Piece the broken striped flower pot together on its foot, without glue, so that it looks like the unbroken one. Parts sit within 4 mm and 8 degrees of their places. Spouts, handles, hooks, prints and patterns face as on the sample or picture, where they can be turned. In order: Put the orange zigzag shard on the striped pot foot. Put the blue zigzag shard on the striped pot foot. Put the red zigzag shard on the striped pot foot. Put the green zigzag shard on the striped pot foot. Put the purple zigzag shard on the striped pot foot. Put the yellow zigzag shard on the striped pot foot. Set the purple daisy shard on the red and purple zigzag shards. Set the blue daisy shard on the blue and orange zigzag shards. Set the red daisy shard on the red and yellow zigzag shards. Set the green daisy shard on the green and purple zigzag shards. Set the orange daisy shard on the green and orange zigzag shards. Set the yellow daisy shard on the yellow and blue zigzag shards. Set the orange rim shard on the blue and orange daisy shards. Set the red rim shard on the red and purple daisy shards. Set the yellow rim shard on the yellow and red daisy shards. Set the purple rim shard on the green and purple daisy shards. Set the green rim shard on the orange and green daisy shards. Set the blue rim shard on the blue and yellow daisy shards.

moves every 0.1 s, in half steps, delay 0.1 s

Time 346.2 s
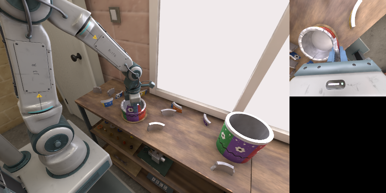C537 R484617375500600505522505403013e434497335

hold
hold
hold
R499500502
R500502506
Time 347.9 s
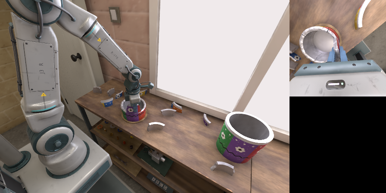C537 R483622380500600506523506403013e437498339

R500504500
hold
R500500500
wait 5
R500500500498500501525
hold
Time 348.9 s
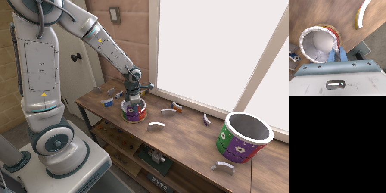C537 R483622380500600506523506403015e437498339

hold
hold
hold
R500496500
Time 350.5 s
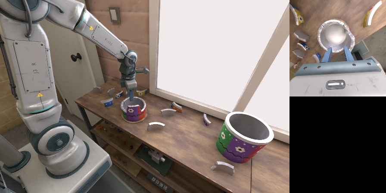C537 R475609395496600506539507408038e432497339

R443532607502468506500
R443534607504468505500
R445536607504470505500
R444538605504470505500
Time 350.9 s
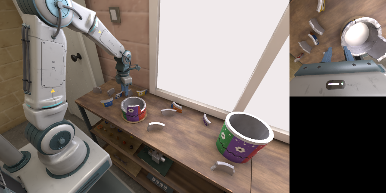C537 R463616418492600505558509419038e437503354

R447540602504470505500
R451542593503472503500
R462546571503480503500
R474546549505486503500
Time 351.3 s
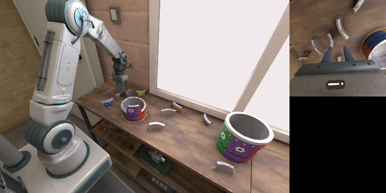C537 R452626437488599505573512432038e440512370

R487538527
R494528510502498499500
R498516501
R502506499500500500500
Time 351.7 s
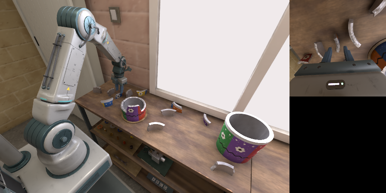C537 R450632441487599506575513435038e442516374

hold
hold
R501504502
R501510504
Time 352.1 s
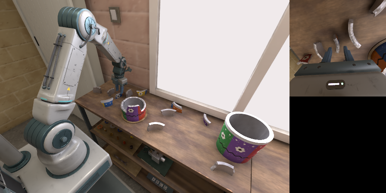C537 R451632441487599506575514435038e442516375

R501520504
R499528504502500499500
R497532503
R497528503
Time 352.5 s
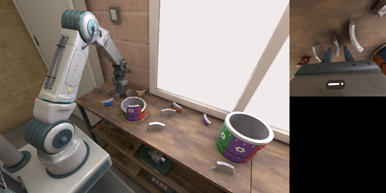C537 R450638442487599506575514435038e443518377

R498520501
R498512501
R500506500
R500502500
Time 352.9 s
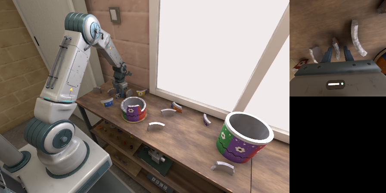C537 R450641442487599506575514435038e443520379

hold
hold
R500500500500500500462
hold
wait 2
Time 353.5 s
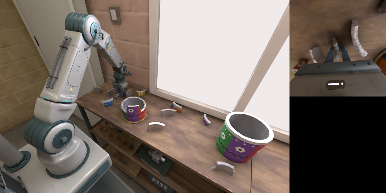C537 R450641442487599506575514435013e443520379

R500498500
R500496500
R500488500
R499480498500498500500
R500474492500488500500
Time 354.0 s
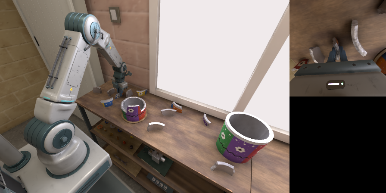C537 R450639442487599506575514435013e443519378

R502474485501478498500
R504476478503466495500
R505476472503454495500
R507474465505442495500
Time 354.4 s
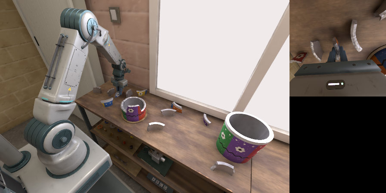C537 R450634439488599505586513451013e443515373

R510470460505432495500
R512464459504426493500
R516458462502422493500
R519452466502422493500
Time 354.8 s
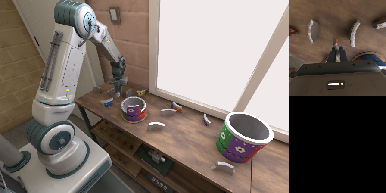C537 R453627431491600503600509500013e445510364

R524448468503422495500
R525448472501422496500
R528448474501422496500
R531452479501422496500
